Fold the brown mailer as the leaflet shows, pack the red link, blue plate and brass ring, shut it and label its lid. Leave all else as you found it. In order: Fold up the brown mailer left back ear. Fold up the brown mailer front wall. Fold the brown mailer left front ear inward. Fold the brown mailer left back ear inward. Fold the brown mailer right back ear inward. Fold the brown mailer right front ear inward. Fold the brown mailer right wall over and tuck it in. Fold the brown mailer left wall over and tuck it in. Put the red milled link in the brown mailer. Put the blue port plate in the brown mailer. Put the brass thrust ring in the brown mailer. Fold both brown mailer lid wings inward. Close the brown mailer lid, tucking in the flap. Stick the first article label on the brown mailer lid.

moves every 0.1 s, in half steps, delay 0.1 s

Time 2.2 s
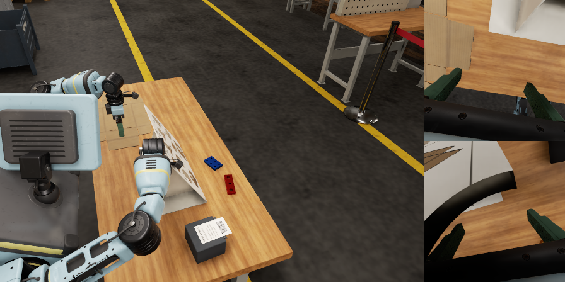C538 R454725455500600501531501405110e455683378 L404708532500600499531499405110e329671537

hold
R500496500 L500496500
R500488500e500496500 L500488500e498486498
R500478500e498490502 L498478500e496474496
R498470500e496480500 L498470500e496464494
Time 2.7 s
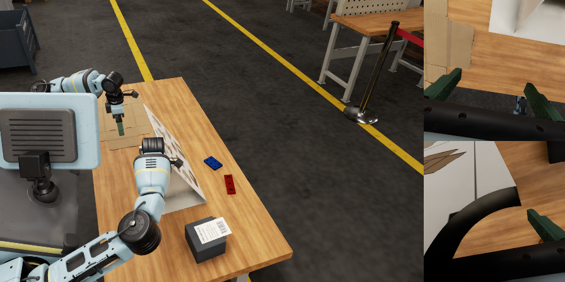C538 R454723455500600501531501405110e455682379 L404706532500600499531499405110e329669537

R498464500e494472500 L500464498e496458494
R500452500500500498500e492464502 L500454498e498450492
R500450500e492462502 L500450500e498448492
R500454500e492462500 L500452500500500498500e498450492
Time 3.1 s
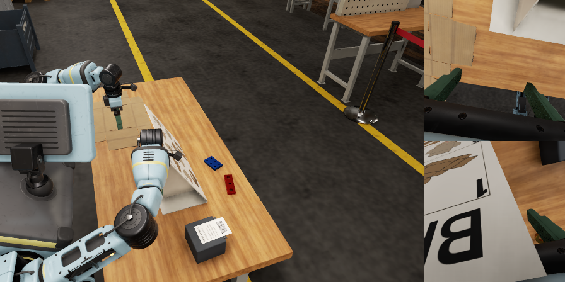C538 R454714455501600501531500405110e454676379 L404697532500600499531499405110e328660535

R500458500e492464500 L500458500e496452494
R500460500e494464500 L500462500e498454496
R500456500e492460500 L500456502e500452494
R500458500e492462500 L500456500e500454494
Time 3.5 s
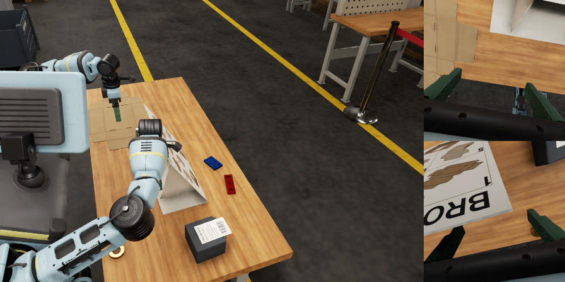C538 R454704455501600501531500405110e452668379 L404687532501600499531499405110e328649534

R500462500e494464500 L500462498e500458496
R502460500e494462500 L500460500e500456496
R500460500e494460500 L500460502e500454496
R500458500e492460500 L500458500e498454496
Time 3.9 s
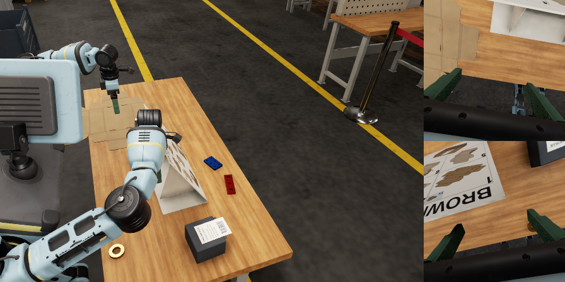C538 R454695455501600501531500405110e450659380 L404677532501600499531499405110e327639533

R500456500e492458500 L500458500e498452494
R500454500e492456498 L500454500e498452494
R500460500e492458498 L500458500e498454496
R500458500e490458499 L500458500e498452494
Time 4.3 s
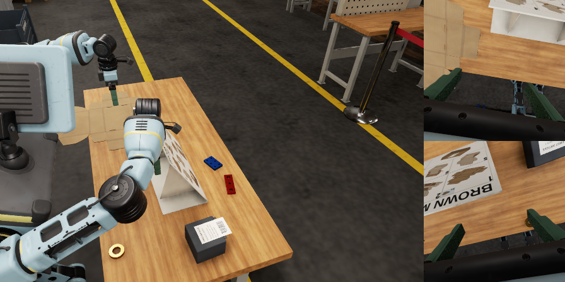C538 R454685455501600501531500405110e448650380 L403668532501600499531499405110e327629532

R500460500e490460499 L500462500e496452494
R498460500500500498500e490460499 L500460500e496452494
R498460500e488458499 L500458500e496452494
R500460500e486458499 L500460498e496450494
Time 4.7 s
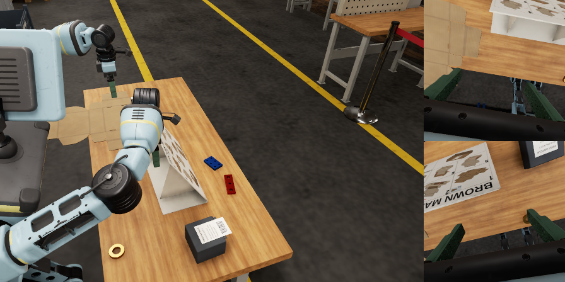C538 R453676455502600501531500405110e446641380 L403659532501600499531499405110e327618530

R500458500e484456501 L500460498e496446492
R500462500e482458501 L500462500e498446492
R502472500500500502500e480464501 L500470502e500452494
R502482502e480470501 L502480502e500456496
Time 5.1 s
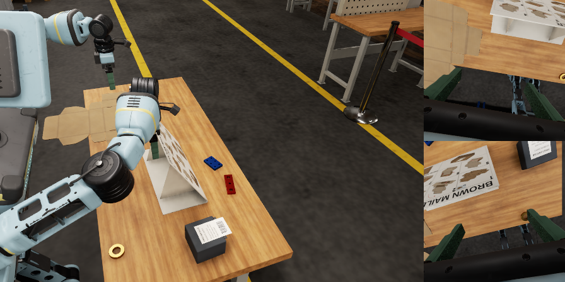C538 R453668455502600501531500405110e442631380 L403650532501600499531499405110e326606529

R502494502500500502500e486484503 L504492500e504472498
R502506500 L504504500500500502500e506492500
hold
R500494500
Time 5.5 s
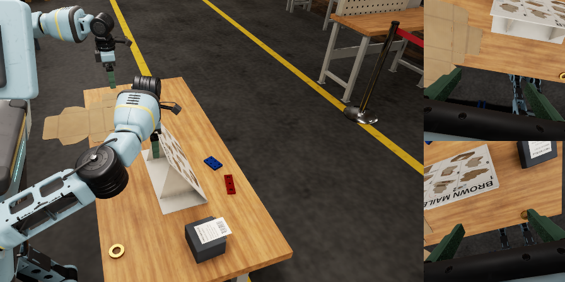C538 R454668455500600500531500405110e440628380 L404650532499600499531500405110e327600528

L498492500
hold
hold
B500497496
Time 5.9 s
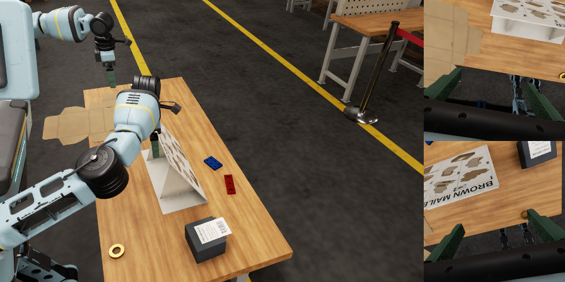C538 R454667455500600501531501405110e440628380 L404649532500600499531500405110e327600528

B499493490
B499489483
B499485478
B498481472
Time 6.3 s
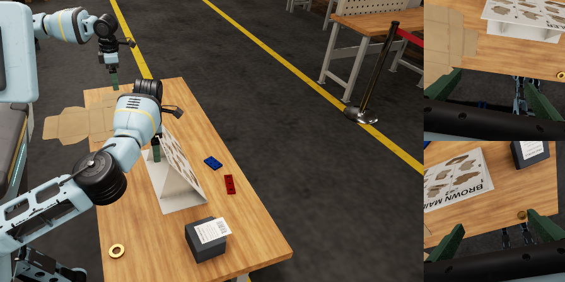C538 R456667448501600501528500404110e440628375 L410649527500600499527499404110e331600526

B497478467
B497475462
B497471458
B497469454
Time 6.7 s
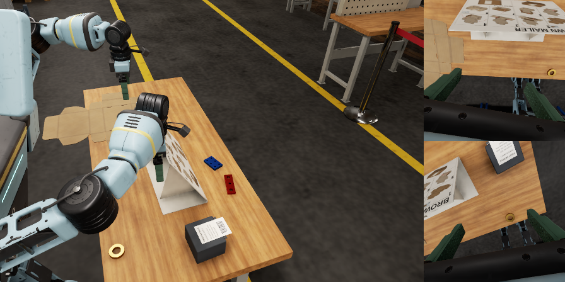C538 R463667425501600501517500402110e439628356 L425649509500600499517499401110e346600517

B496467450
B495465448
B495464446
B495463445
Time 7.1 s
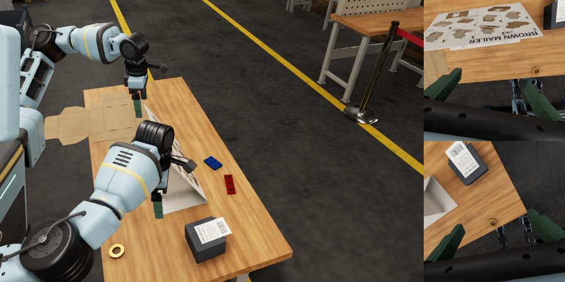C538 R469667391501600501502501400110e434628327 L444649480500600500502500400110e366600500

B495463444
B495463444
B496463444
B496464446
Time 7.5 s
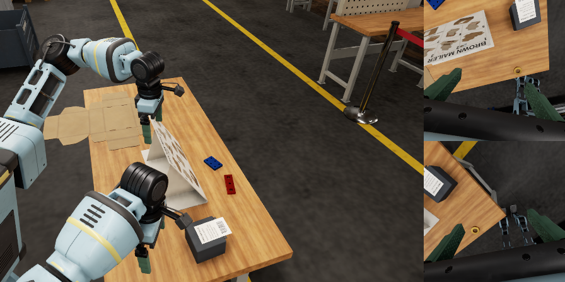C538 R468667353501600501485501401110e423628297 L459649445500600500484500401110e386600479

B496466449
B496468452
B496470455
B496473459
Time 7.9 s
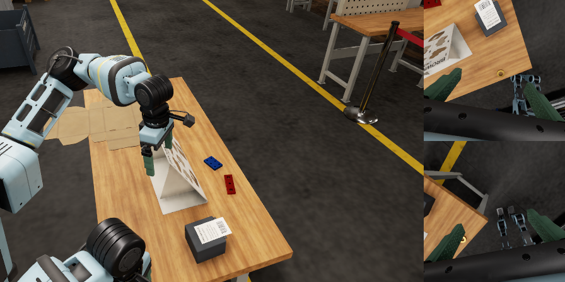C538 R463667319501600501470501405110e409628269 L468649411500600500469500405110e401600455

B497475463
B498479469
B499483475
B499487480
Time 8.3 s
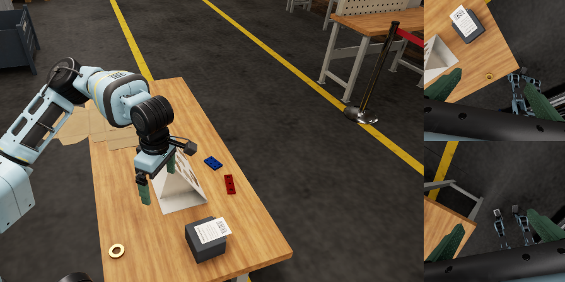C538 R456667298501600501460501408110e396628252 L470649389500600500460500408110e409600437

B499491486
B499494492
B500498497
B503500502
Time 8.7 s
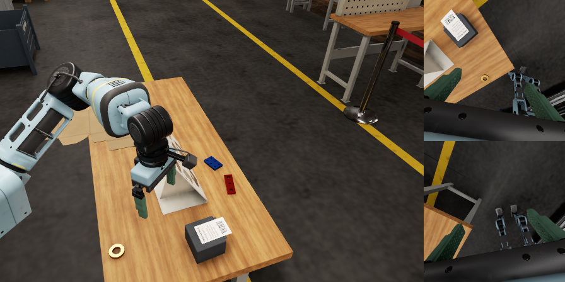C538 R452667289501600500456501410110e390628245 L470649379500600500456500410110e412600430

B506499505
B510498508
B514497510
B517496512
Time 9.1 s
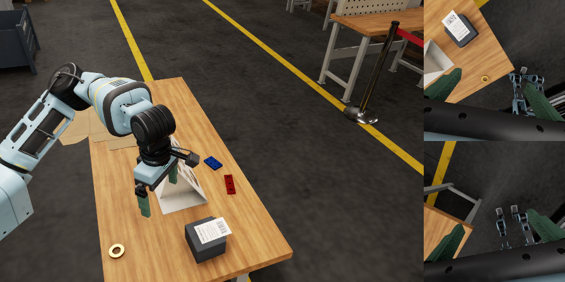C538 R455667290501600500458501409110e393628245 L472649380500600500458499409110e413600429

B520496515
B524495518
B527495521
B531494523
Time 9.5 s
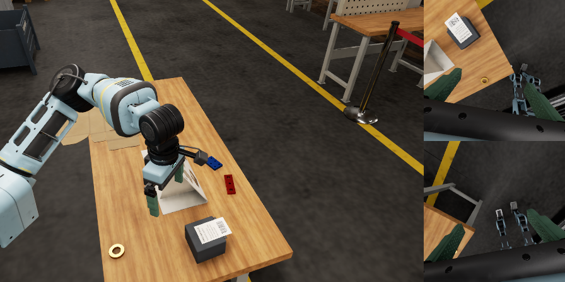C538 R465667290501600500462500407110e404628242 L477649381500600499462499407110e415600428

B534494525
B537493528
B540493530
B543493532
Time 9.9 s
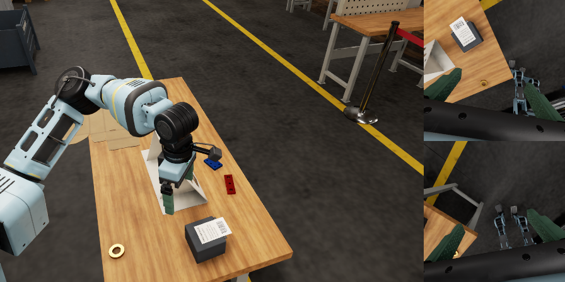C538 R480667292501600500470501405110e422628239 L484649383500600499470499405110e419600425

B546492534
B549491537
B551491539
B554491541
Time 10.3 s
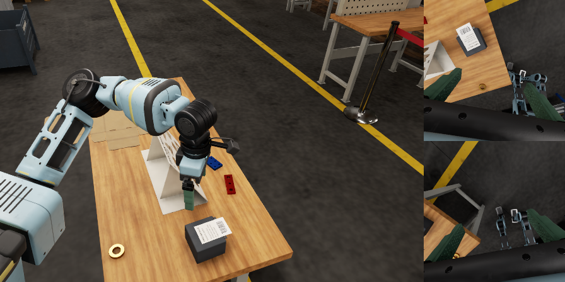C538 R500667296501600500480501402110e447628237 L495649387500600499480499402110e425600422

B557491543
B558491544
B561490546
B563489547
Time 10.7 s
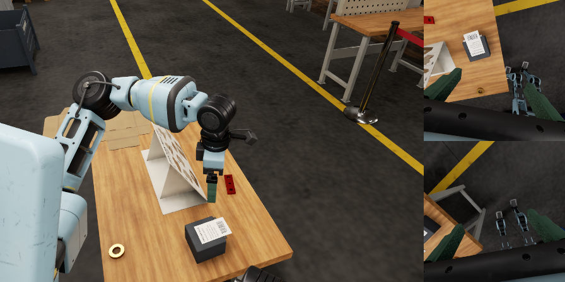C538 R523667304501600500494501400110e478628239 L506649394500600499493499400110e432600419

B565489548
B566489549
B568489551
B569490552
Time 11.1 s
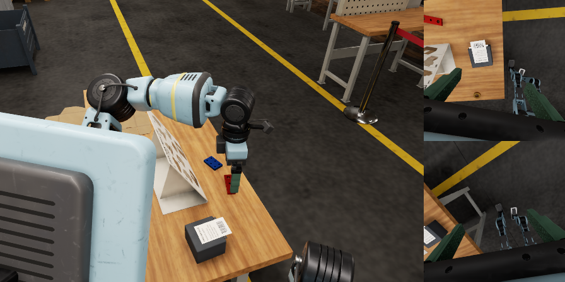C538 R549667316501600501509501400110e514628246 L518649403500600500509500400110e441600417

B570489553
B572489554
B573489555
B573489555
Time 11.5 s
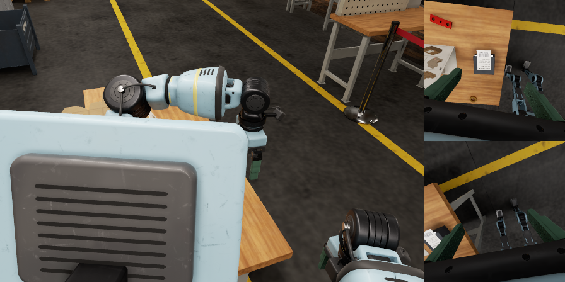C538 R574667335501600501525501403110e550628259 L529649415500600500525499403110e451600416

B574488556
B574488555
B574488555
B575489556
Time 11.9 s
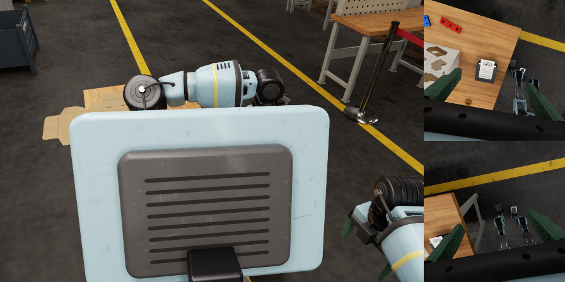C538 R593667355500600501539501408110e586628279 L537649428500600500539499408110e461600417

B574489556
B574489555
B573488555
B572488555
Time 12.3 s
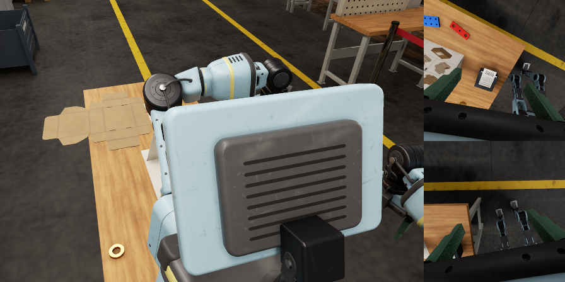C538 R614667385500600501556501417110e618628306 L545649445500600500556499417110e471600420

B572489554
B571489553
B569489552
B569489552
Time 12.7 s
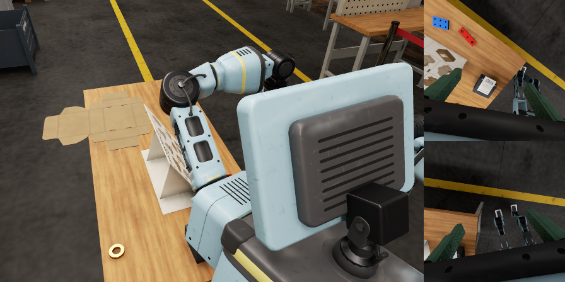C538 R627667413500600501569501428110e644628335 L549649461500600500569499428110e480600424

B567489550
B564490548
B563490547
B561490546
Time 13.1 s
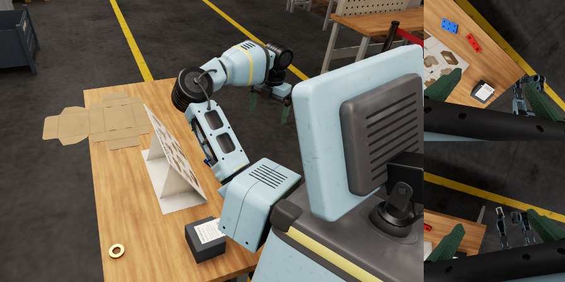C538 R635667441500600501579501439110e663628367 L550649477500600500579500439110e488600429

B558490544
B557490543
B555491541
B551491538
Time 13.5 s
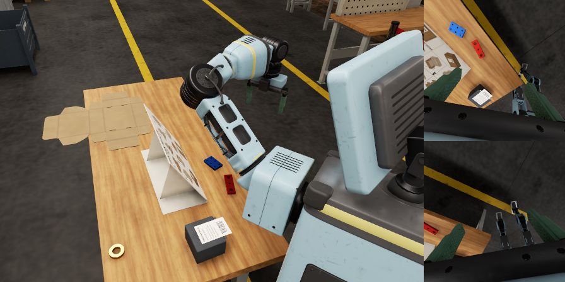C538 R638667466500600501587501450110e676628398 L549649490500600500587499450110e494600435

B549492537
B546492535
B543492532
B540493530
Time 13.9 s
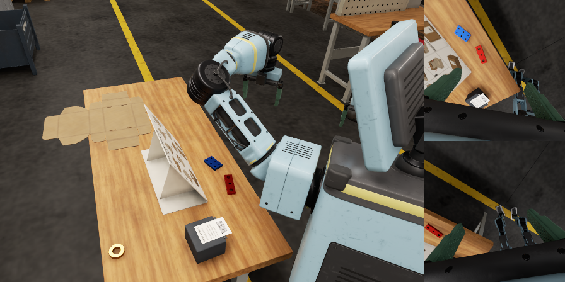C538 R638667487500600501592500460110e684628424 L547649501500600500592499460110e499600440

B537493528
B534494526
B531494523
B528495521
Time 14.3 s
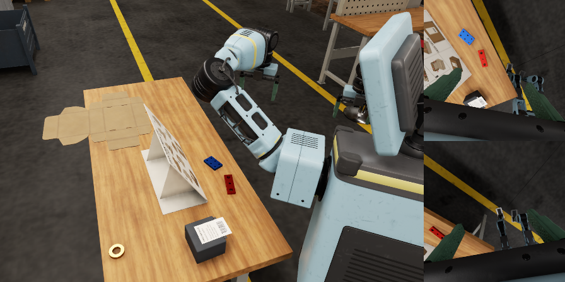C538 R636667503500600501595501468110e688628444 L545649509500600500595499468110e502600444

B524495518
B520496516
B517497513
B514498510
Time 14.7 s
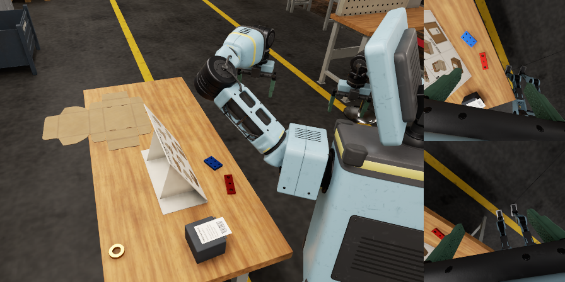C538 R635667513500600501596501473110e689628458 L543649514500600500596500473110e504600447

B510498507
B506498505
hold
B503499502
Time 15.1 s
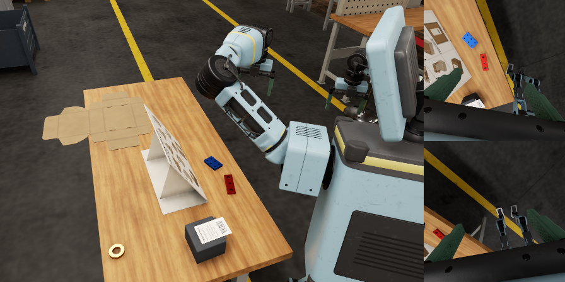C538 R634667517500600501597501475110e690628464 L542649516500600500597499475110e504600449

B506498505
B512495510
B518493515
B524491520
